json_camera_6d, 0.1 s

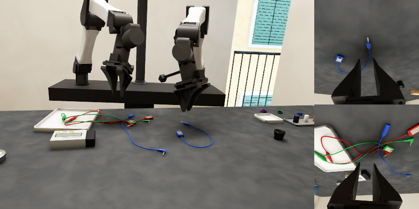R -137 -38 809, -17 97 -16, 96 13 -24, 27. L 99 12 793, 20 98 -1, 70 -13 70, 26. Camera 1109, 5 -96 -28
{"right": {"position": [-0.137, -0.038, 0.809], "rotation": [0.213, 0.197, 0.957, 0.963, 0.127, -0.240], "gripper": 0.027}, "left": {"position": [0.099, 0.012, 0.793], "rotation": [-0.685, 0.150, 0.713, 0.701, -0.133, 0.701], "gripper": 0.026}}

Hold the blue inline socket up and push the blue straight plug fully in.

{"right": {"position": [-0.137, -0.038, 0.809], "rotation": [0.212, 0.196, 0.957, 0.963, 0.127, -0.239], "gripper": 0.026}, "left": {"position": [0.099, 0.016, 0.795], "rotation": [-0.685, 0.150, 0.713, 0.701, -0.133, 0.701], "gripper": 0.026}}
